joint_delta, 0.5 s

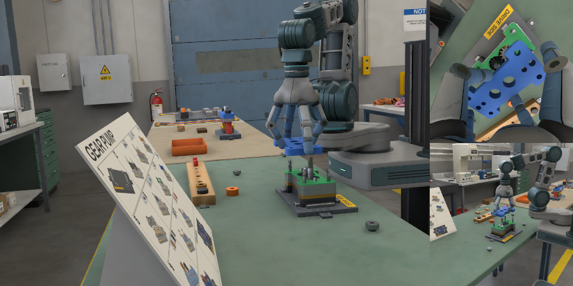R joints -32 -17 -20 133 4 67 46, 357 247 1000, 2 -2 -100, 100 -2 2, 50, tips 0 -33 156, 98 0 155, 0 36 157, -99 0 156. Torso joints 570. Base. Camera 656 1271 1177, -9 -98 -16, -99 10 -6

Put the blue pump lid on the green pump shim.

R460499514517484468552485t500539478i500500500m500442453r501500500 B500500500
